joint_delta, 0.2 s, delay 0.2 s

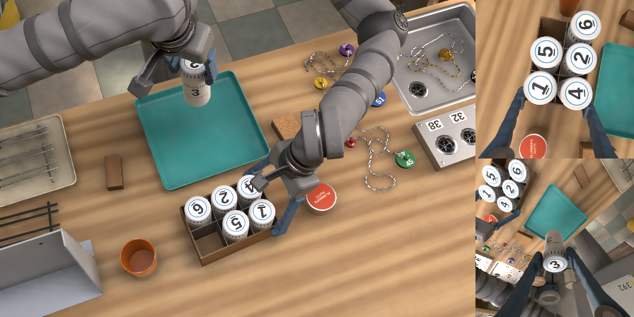R joints 96 22 -71 107 -106 122 -95, 374 4 299, -23 18 -96, -59 -81 -1, 50. L joints 58 30 -55 94 -144 112 -65, 568 96 70, 5 -32 -95, -99 -16 0, 118. Camera 844 -71 979, -38 14 -91, 27 96 3

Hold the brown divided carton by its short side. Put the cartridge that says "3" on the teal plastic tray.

R371517460595424411575484 L500499500499500500500480
